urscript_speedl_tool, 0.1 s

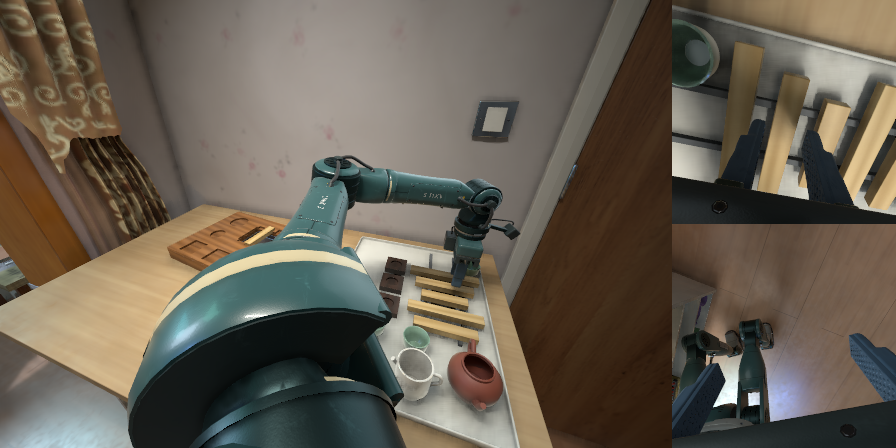R 387 154 -341, 0 100 0, 26 0 -96, 110. L 293 407 480, 0 100 0, -34 0 -94, 34. Base. Head 75 29. Camera 1269, 0 48 88, 100 0 0

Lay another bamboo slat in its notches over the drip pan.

speedl(in_tool([0.000, 0.000, 0.000, 0.00, 0.00, 0.00]), a=5) # right
rq_move(0) # right
speedl(in_tool([0.003, 0.003, 0.091, 0.00, 0.00, 0.00]), a=5) # left
rq_move(176) # left
set_base([0.000, 0.000, 0.00])
set_head([0.00, 0.00])
